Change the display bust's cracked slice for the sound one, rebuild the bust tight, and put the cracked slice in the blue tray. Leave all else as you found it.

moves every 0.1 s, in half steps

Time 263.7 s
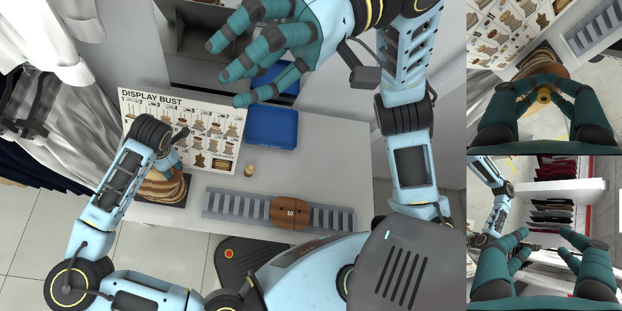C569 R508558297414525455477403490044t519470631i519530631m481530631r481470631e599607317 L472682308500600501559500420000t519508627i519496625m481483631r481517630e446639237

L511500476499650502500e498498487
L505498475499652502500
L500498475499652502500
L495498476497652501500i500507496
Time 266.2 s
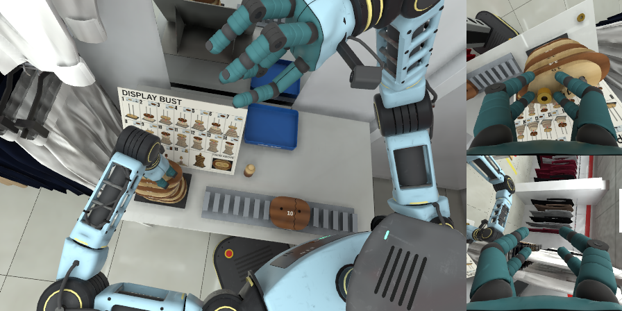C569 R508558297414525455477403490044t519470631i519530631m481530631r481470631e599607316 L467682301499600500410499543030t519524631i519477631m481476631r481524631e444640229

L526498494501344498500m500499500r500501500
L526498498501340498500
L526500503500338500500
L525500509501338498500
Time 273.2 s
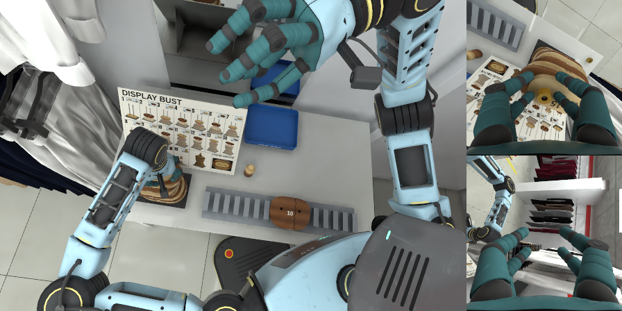C569 R508558297414525455477403489044t519470631i519530631m481530631r481470631e599607317 L471682301500600500409500458032t519524631i519476631m481476631r481524631e444640230

Re499500497 L524498515501338498500e504496525
L519498520501338498500e504496525
L515496522501340498500e506494526
L508498523501340498500e506498526
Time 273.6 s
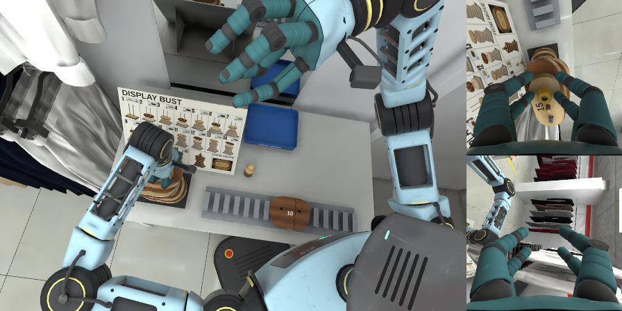C569 R508558297414525455477403490044t519470631i519530631m481530631r481470631e599607317 L473682304500600500476500403032t519524631i519476631m481476631r481524631e445639233

L503498524500338500500e505498524
L496500523500338500500e506496522
L493498521500338500500
L488498518502340501500
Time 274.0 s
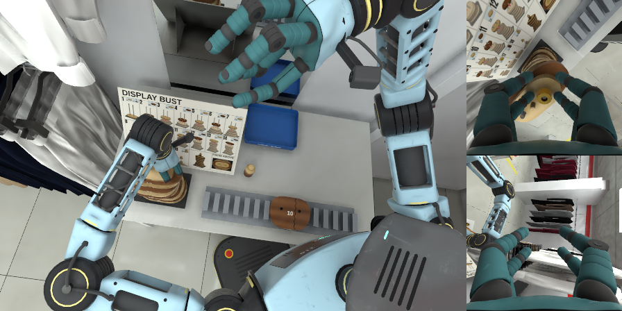C569 R508558297414526455477403489044t519470631i519530631m481530631r481470631e599607316 L472682308500600500561499421032t519524631i519476631m481476631r481524631e446639237

L483496514502338501500
L479498509502338501500
L477498503502338501500e499498497
L476500498502340501500e498496495
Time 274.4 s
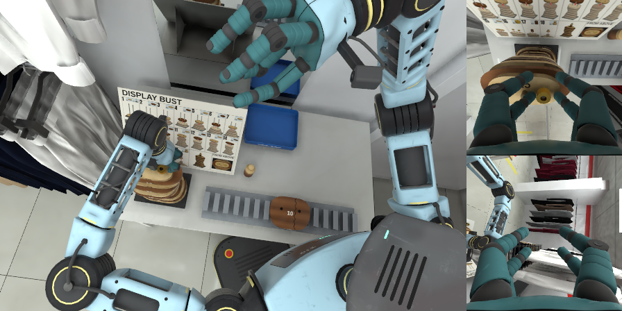C569 R508558297414525455477403490044t519470631i519530631m481530631r481470631e599607316 L469682310500600500600500499032t519524631i519476631m481478631r481524631e446639238

L477500492502348501500e497498489
L484500491500388500500m500497500e498500492
L494498494500436500500m500499500e499500497
Le500500500
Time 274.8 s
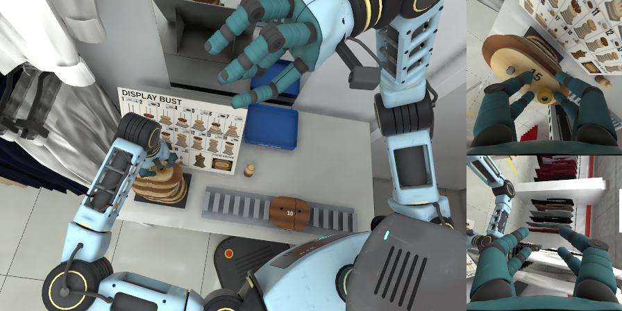C569 R508558297414526455477403489044t519470631i519530631m481530631r481470631e599607317 L466682309500600500584500555032t519524631i519476631m481476631r481524631e446639236

hold
hold
hold
Lt500495500i500506500m500505500r500495500
hold
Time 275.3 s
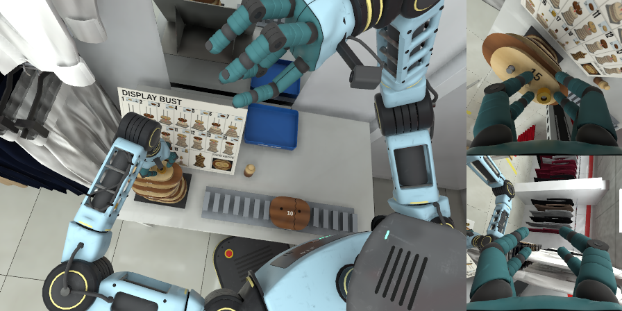C569 R508558297414525455477403490044t519470631i519530631m481530631r481470631e599607317 L466682309500600500583500556030t519523631i519477631m481476631r481523631e446639236

Lt500495500i500506500m500505500r500495500
Lt500495500i500505500m500505500r500495500
Lt500496500m500505500r500495500
Lt500496499i500507498m500507498r500493498
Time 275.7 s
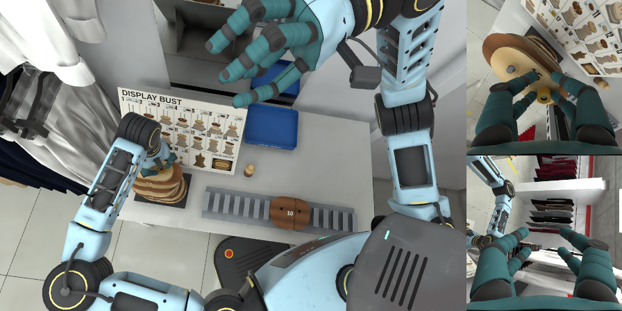C569 R508558297414525455477403490044t519470631i519530631m481530631r481470631e599607317 L466682309500600500583500556017t519517631i519483631m481481632r481519631e446639236

Lt500492496i500516493m500517493r500484493
Lt500486493i500524487m500526487r500475487
L506498501500526500500t500489494i500518490m500525488r500476488
L514498503500570500500t500494497i500510494
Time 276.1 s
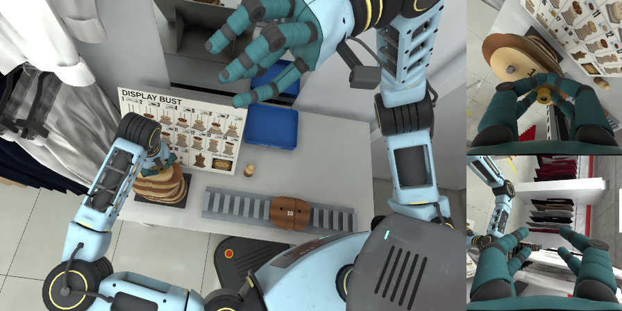C569 R508558297414525455477403490044t519470631i519530631m481530631r481470631e599607317 L466682309500600500584500554000t519509627i519497625m481483631r481517631e446639236

L520498504500612500500
L524498502500636500500t500493497i500511494m500526487r500474487e503500511
L526498498500646500500e502498508
L526498494500650500500m500527487e502498505
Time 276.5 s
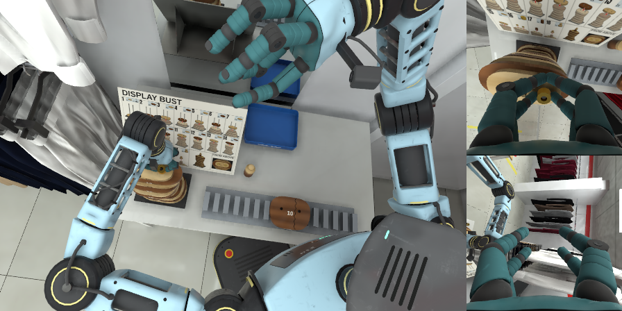C569 R508558297414525455477403490044t519470631i519530631m481530631r481470631e599607317 L469682310500600500600500490000t519509627i519497625m481483631r481517631e446639237

L525498489500650500500
L522498485500650500500
L520498481500650500500
L514498478500650500500m500526487
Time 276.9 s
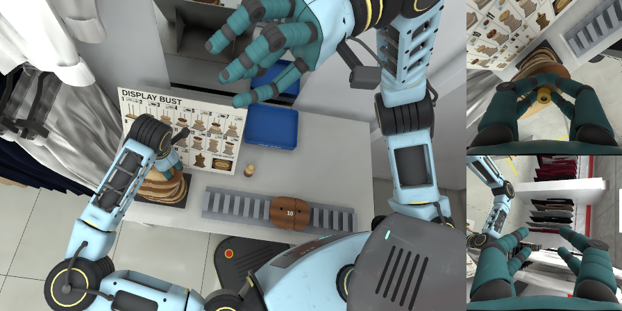C569 R508558297414525455477403489044t519470631i519530631m481530631r481470631e599607317 L472682308500600501559500420000t519509627i519498625m481483631r481517631e446639237

L511498476499650502500e499498486
L505498475499652502500e497494485
L500498475499652502500
L495498476497652501500
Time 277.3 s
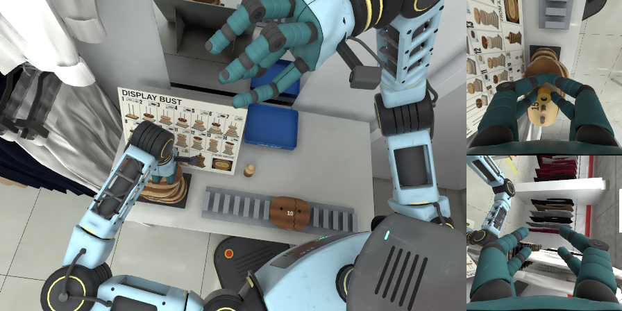C569 R508558297414525455477403490044t519470631i519530631m481530631r481470631e599607317 L473682304500600501480501402000t519509627i519498625m481483631r481517631e445639233

L491498479497650501500
L487498482499650502500
L484498484500650500500
L481498489500650500500
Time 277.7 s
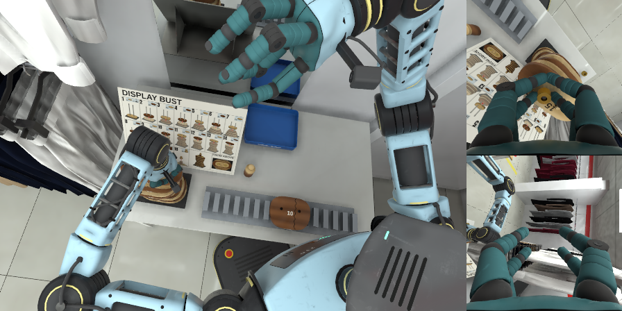C569 R508558297414525455477403490044t519470631i519530631m481530631r481470631e599607316 L471683301500600500414500449000t519509627i519498625m481483631r481517631e444640230

L480498496499652502500e498500492
L479498500499652502500e499498497
L479498504499652502500e500498500
L482498508499650502500e502500505
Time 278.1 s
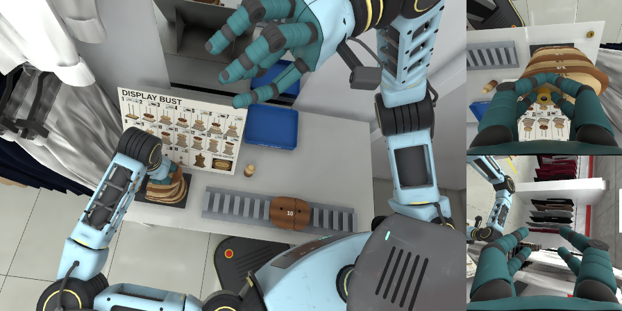C569 R508558297414525455477403489044t519470631i519530631m481530631r481470631e599607317 L467683301501600500405501530000t519509627i519498625m481483631r481517631e444640229

L487498511501626503500e501500507
L493498508502582501500e501500507
Le501500503
hold
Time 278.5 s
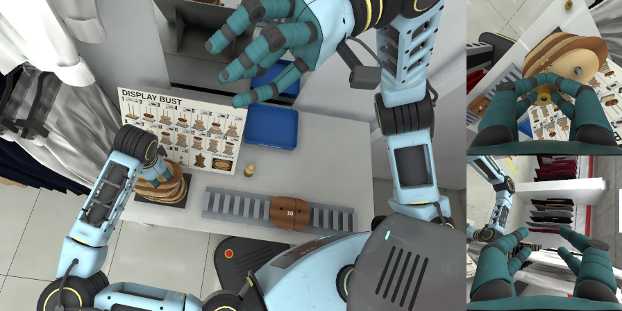C569 R508558297414525455477403489044t519470631i519530631m481530631r481470631e599607317 L465683302500600500435500576000t519509627i519498625m481483631r481517631e444640230

hold
hold
Li500510494r500475487
L504498497500496500500t500498499i500503498m500518492r500482492
L506498497500486500500t500508503i500489504m500504498r500496498
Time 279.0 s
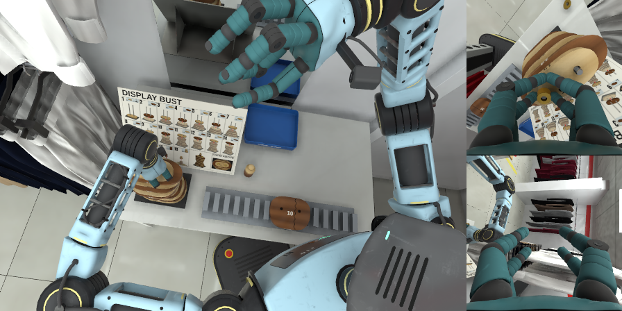C569 R508558297414525455477403490044t519470631i519530631m481530631r481470631e599607317 L465683302500600500435500576000t519509627i519497626m481483631r481517631e444640229

L507498495500468500500t500515504i500480505m500494500r500506500
L512498491500430500500i500480505m500493500r500508500
L517498489500392500500m500493501r500508501
L522498489500364500500m500496501r500504501
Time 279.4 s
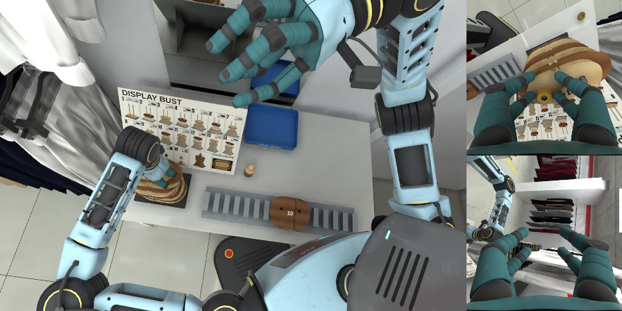C569 R508558297414525455477403490044t519470631i519530631m481530631r481470631e599607317 L467683301500600500410500545030t519523631i519478631m481476631r481524631e444640229

Re499500497 L525498491500352500500e500496504
L527498497500346500500t500501500e501496510
L525500500500344500500e502496513
L523498508501344498500m500501500e504496518
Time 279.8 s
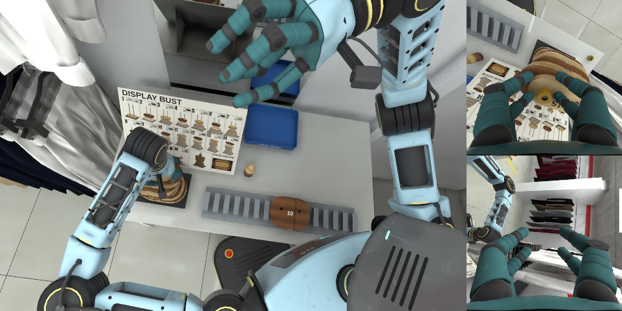C569 R508558297414525455477403489044t519470631i519530631m481530631r481470631e599607316 L470682301500600500407500462032t519524631i519476631m481475631r481524631e444640230

L523500513501344498500e503498523
L520498518501346498500e505496524
L516498520501346498500
L511498522501346498500
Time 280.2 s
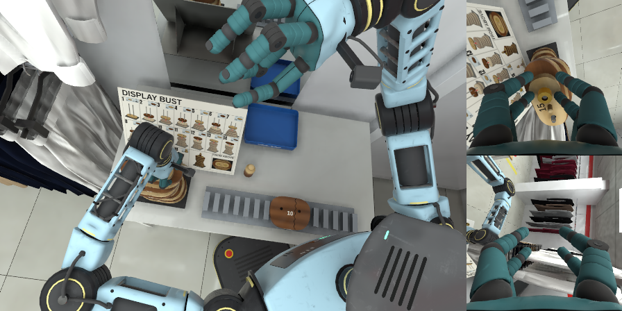C569 R508558297414525455477403490044t519470631i519530631m481530631r481470631e599607316 L473682304500600500468500405032t519524631i519476631m481476631r481525631e445639233

L504498521500346500500
L499500522500346500500
L495500522500346500500e505496519
L491498520502344501500
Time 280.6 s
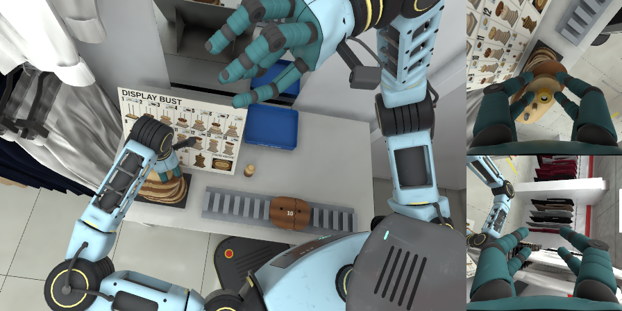C569 R508558297414525455477403489044t519470631i519530631m481530631r481470631e599607316 L473682308500600500551499414032t519524631i519476631m481476631r481525631e446639237

L487498516502352501500
L491498509502392501500
L495498504
hold
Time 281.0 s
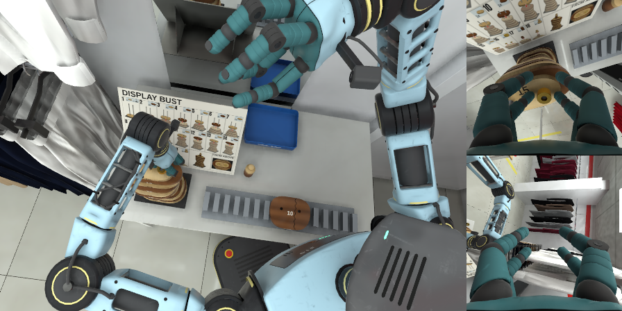C569 R508558297414525455477403490044t519470631i519530631m481530631r481470631e599607316 L471682310500600500589500455032t519524631i519476631m481476631r481525631e446639238

hold
hold
hold
L503498499500500500500t500495500i500505500m500505500r500494500
hold
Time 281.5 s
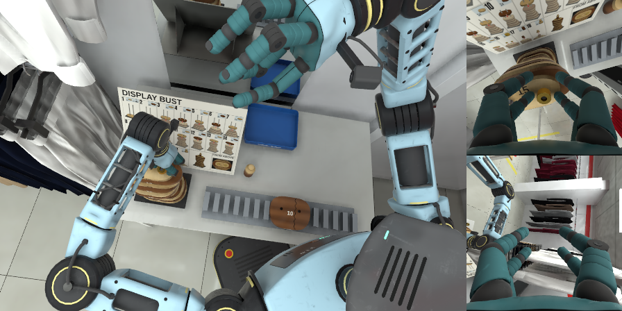C569 R508558297414525455477403490044t519470631i519530631m481530631r481470631e599607316 L471682310500600500590500456031t519523631i519477631m481477631r481524631e446639238

Lt500495500m500506500r500494500
Lt500495500i500505500m500505500r500495500
Lt500499500i500502500m500503499r500497499
Lt500495498i500509497m500510496r500489496
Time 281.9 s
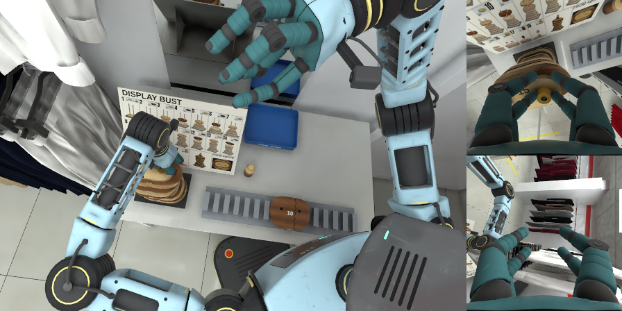C569 R508558297414525455477403490044t519470631i519530631m481530631r481470631e599607316 L471682310500600500590500456019t519517631i519482631m481481632r481519632e446639238

Lt500490496i500517493m500519492r500480492
Lt500486493i500522489m500525488r500474487
Lt500489495i500516492
Lt500495498i500508496r500476489
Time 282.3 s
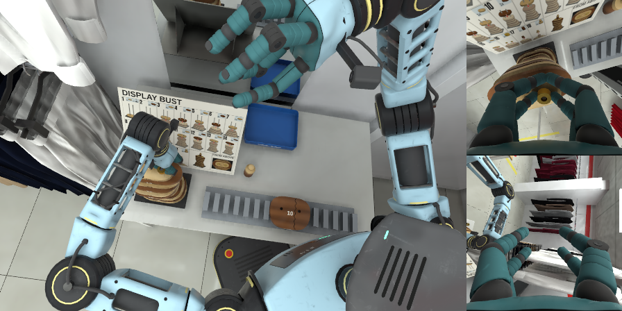C569 R508558297414525455477403490044t519470631i519530631m481530631r481470631e599607316 L471683310500600500590500456000t519508627i519497625m481483631r481517631e446639238

L507498495500526500500i500506497m500523489
L512498491500570500500
L518498485500612500500t500497499m500522490r500477490
L518498480500638500500i500505498m500521491r500479491e498500492
